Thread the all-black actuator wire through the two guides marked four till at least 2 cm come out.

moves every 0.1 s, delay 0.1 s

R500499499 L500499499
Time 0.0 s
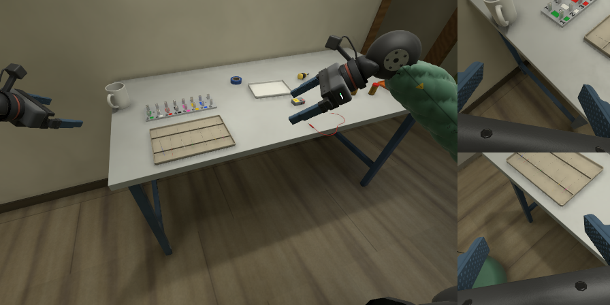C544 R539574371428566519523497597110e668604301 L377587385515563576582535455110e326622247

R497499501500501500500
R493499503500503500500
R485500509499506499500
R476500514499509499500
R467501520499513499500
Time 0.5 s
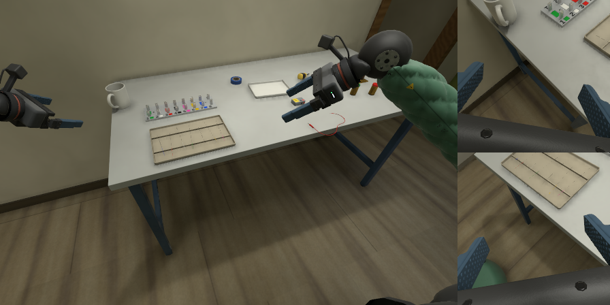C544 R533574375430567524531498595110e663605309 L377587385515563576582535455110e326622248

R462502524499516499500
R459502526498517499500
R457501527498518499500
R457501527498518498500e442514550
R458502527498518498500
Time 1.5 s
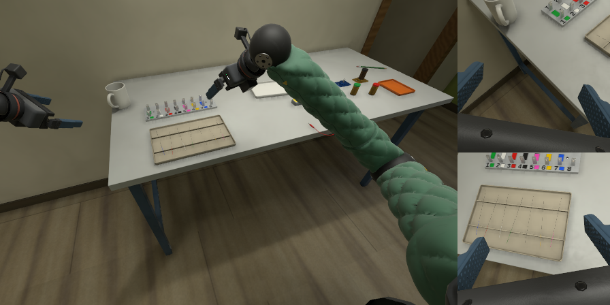C544 R491577402458573554580501560110e612613352 L378588384515563576582535455110e326622247

R460502526498517498500
R463502524498516499500e458479527
R468502520498515499500e475465526
R477500515499511499500e485464521
R485499510500507500500e488476513
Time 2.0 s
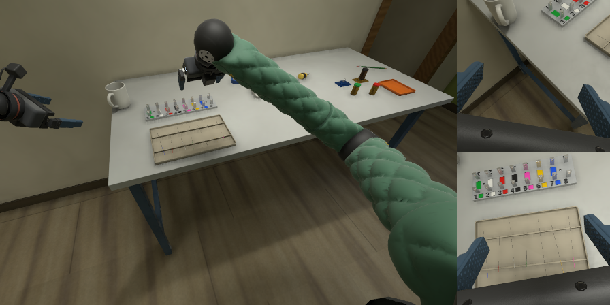C544 R473579414476576561593500537110e594600365 L378587384515563576582535455110e327622247

R493499505500504500500e493488507
R498499502
hold
hold
hold
L501498499
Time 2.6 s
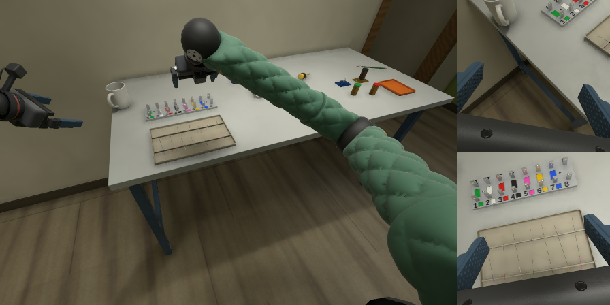C544 R471579415478576561594500534110e592597367 L378587384515563576582535455110e327622247

hold
R503498499
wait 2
R501498499
hold
R501498499500500500493
R502503498
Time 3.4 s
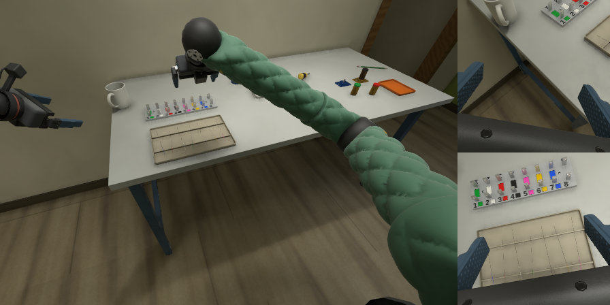C544 R471579415478576561594500534108e593597367 L378587384515563576582535455110e327622247

R503509496500500500474
R504521493
R505532491500499501473
R507543489
R508548487500498500484
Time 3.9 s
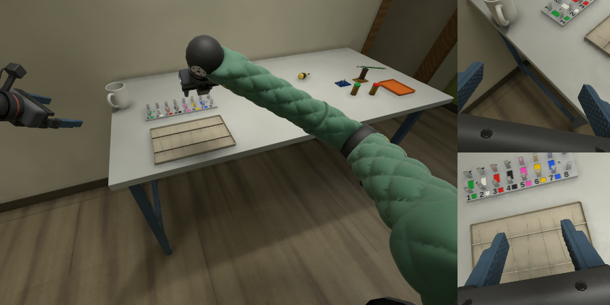C544 R473592412477576561594500535056e598604362 L378587384515563576582535455110e327622247

R507548488
R504542492500499500500
R502532495
R501520498
R501509499500499500500
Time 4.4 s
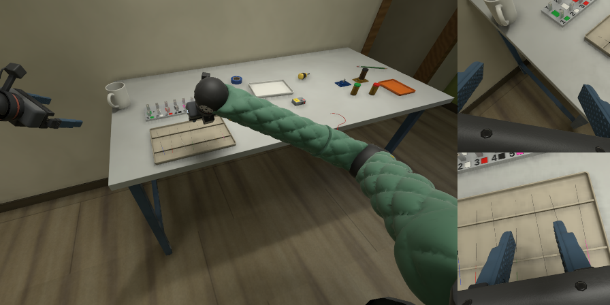C544 R474611409476576561593500536045e603614355 L378587384515563576582535455110e326622247

hold
hold
hold
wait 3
R500498500
hold
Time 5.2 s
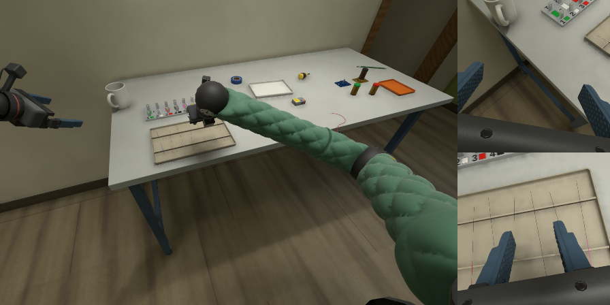C544 R474612409476576560593500537045e604614355 L378587384515563576582535455110e326622247

R500499499
hold
hold
R501503499500500501491
R501509499500500501473
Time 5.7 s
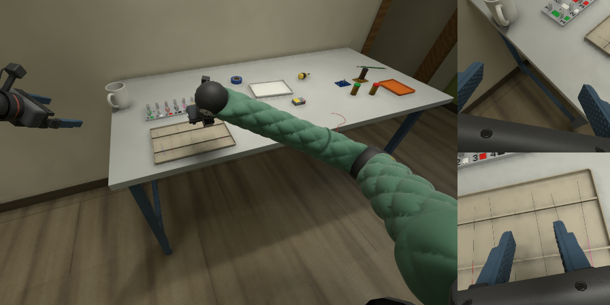C544 R474613409476576560593500537045e604614355 L378587384515563576582535455110e326622247

R501519500
R501526500
R501530499
R501527499
R501522499
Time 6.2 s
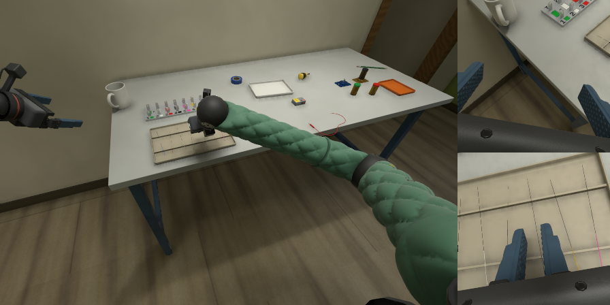C544 R474626409476576560593501537018e605620350 L378587384515563576582535455110e326622247

R501514499
R501508499
R501506499
R501503500
hold
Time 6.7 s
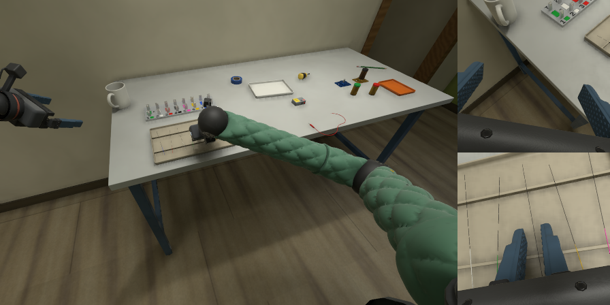C544 R474632409475576560593501537018e606623349 L378587384515563576582535455110e326622247

hold
R501498499500500500482
hold
hold
hold
hold
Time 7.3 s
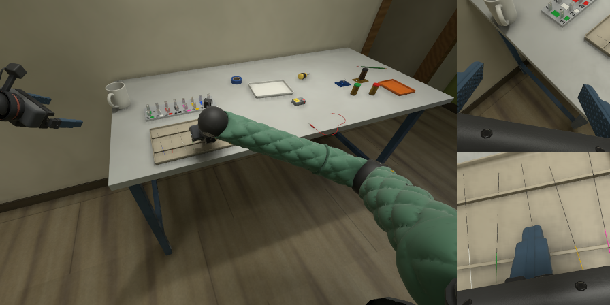C544 R474631409476576560593501537000e606622349 L378587384515563576582535455110e326622247

hold
R501495499
R500490499
R497484500501501500500
R492481502
R482487506501502500500
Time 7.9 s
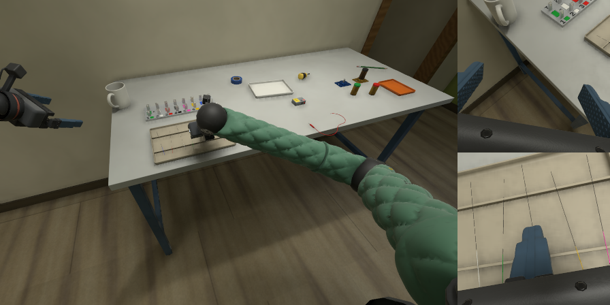C544 R472627410476576561593500536000e603621351 L378587384515563576582535455110e326622247

R472494511
R466501514501502500500
R467503517
R472502520
R479500524
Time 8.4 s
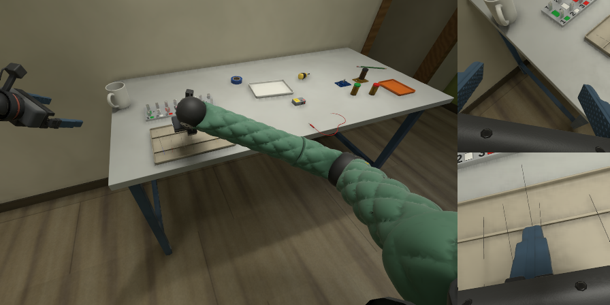C544 R457627418478575562594500534000e587621356 L378588384515563576582535455110e327622247

R486499522
R492499519
R495498515500501501500e490495505 L502498499
R497498513
R497498510
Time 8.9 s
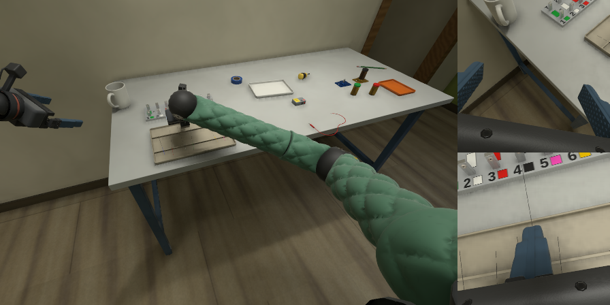C544 R451627428478575562594500533000e581618359 L378587384515563576582535455110e327622247

R498499507
R499498504 L501498499
hold
hold
hold
R500499501501499500500
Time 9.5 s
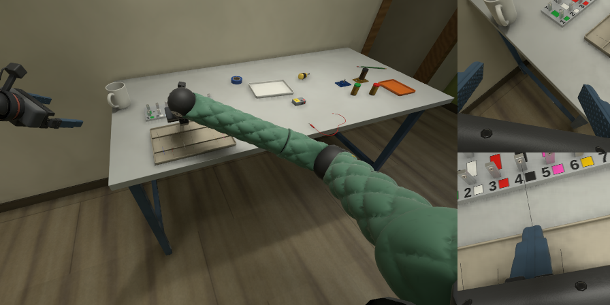C544 R451627430478575562594500533000e580618360 L378587384515563576582535455110e327622247

R499499502
R499498504
R499498505
R499498505
R500498504
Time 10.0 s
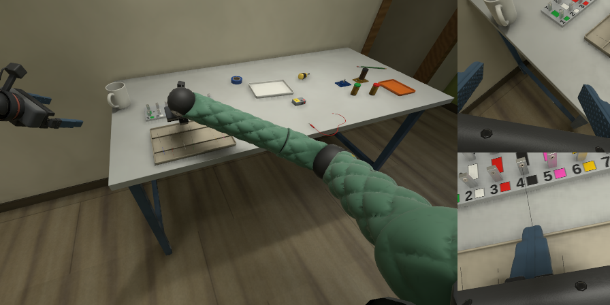C544 R450627432477575563594500534000e579617360 L378587384515563576582535455110e327622247

R500498502
hold
hold
hold
R501498501
R501498503499500500500
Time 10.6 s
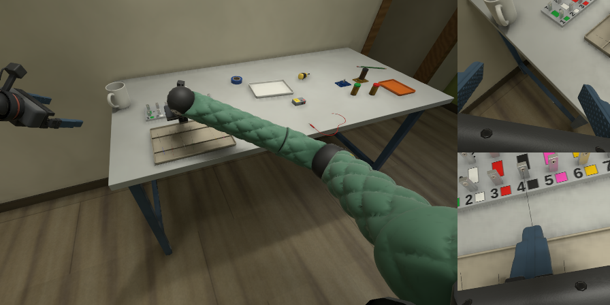C544 R449627433477575563594500534000e578617361 L378587384515563576582535455110e327622247

R499498506
R498498508
R497499510
R497498511
R497498510
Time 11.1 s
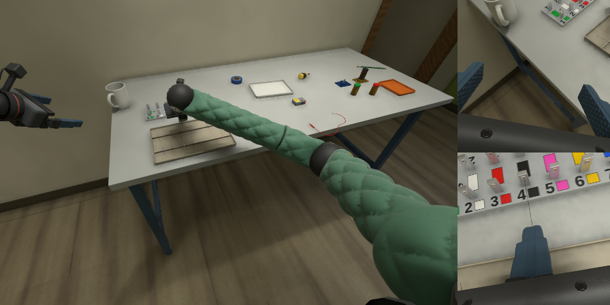C544 R448627437478575562594500534000e576616362 L378587384515563576582535455110e327622247

R497498510 L501498499
R497499510
R497499511
R497498510
R497497511
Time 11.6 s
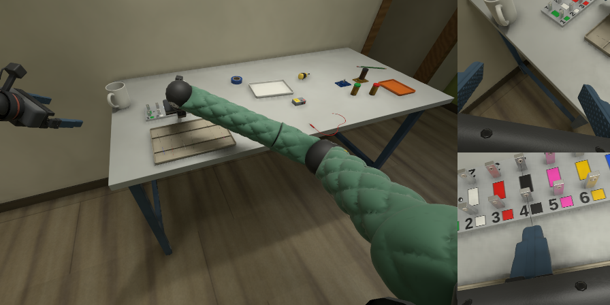C544 R446627443478575562594500534000e572614363 L378587384515563576582535455110e327622247

R497498511
R497498510
R497498510
R497498509
R498499507
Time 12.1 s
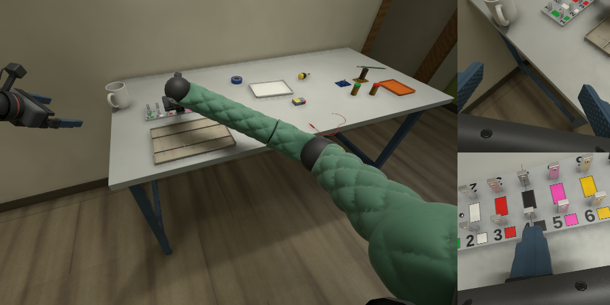C544 R444627449478575562594500534000e569612364 L378587384515563576582535455110e327622247

R499499504
R500498502
hold
hold
hold
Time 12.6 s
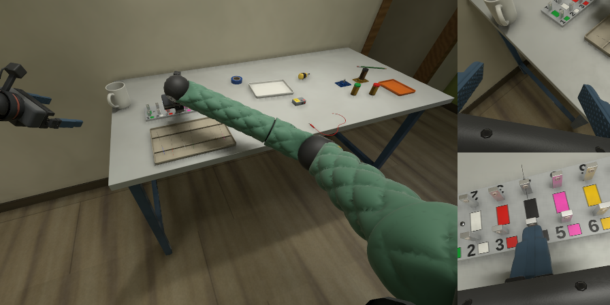C544 R443627450478575562594500534000e568612364 L378587384515563576582535455110e327622247

R501498500500500500520
hold
R501498499
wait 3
R501496499
R502492498
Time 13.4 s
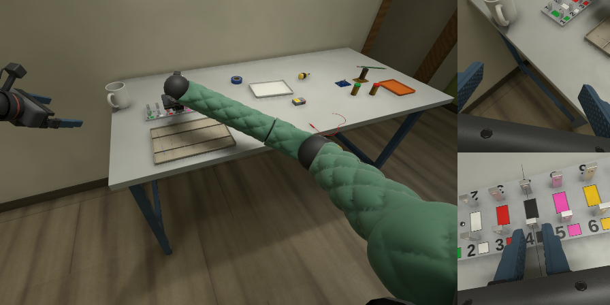C544 R443626450478575562594500534020e568612365 L378587384515563576582535455110e327622247

R502483497
R502474496
R502465496500500500511
R503458495
R503452495500500500526
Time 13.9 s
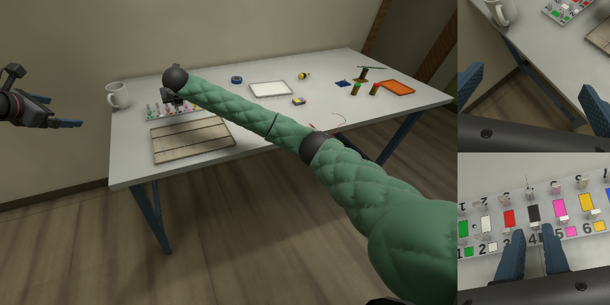C545 R444615449478575562594500534030e568606367 L378587384515563576582535455110e327622247

R502450495
R502454496500500500510
R502460497
R502469497500500500504
R502478497
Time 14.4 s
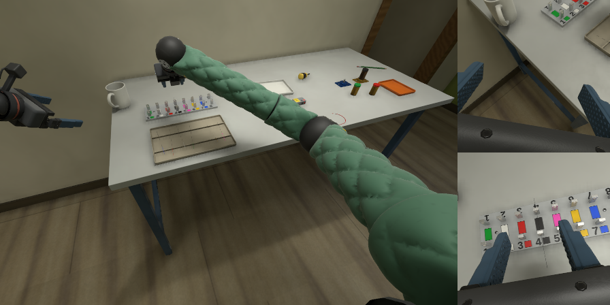C544 R444593447478575562594500534060e567596371 L378587384515563576582535455110e327622247

R501488498
hold
hold
hold
hold
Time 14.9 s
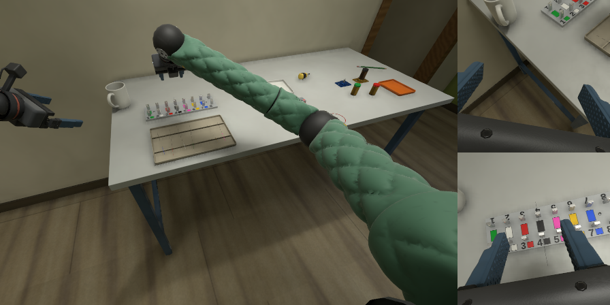C544 R444589447478575562594500534060e567595372 L378587384515563576582535455110e327622247

hold
hold
hold
hold
hold
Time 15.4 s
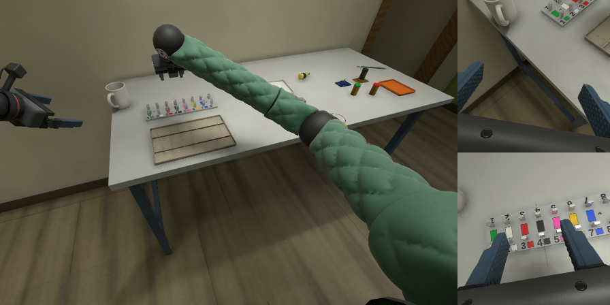C544 R444589447478575562594500534060e567595372 L378587384515563576582535455110e327622247

hold
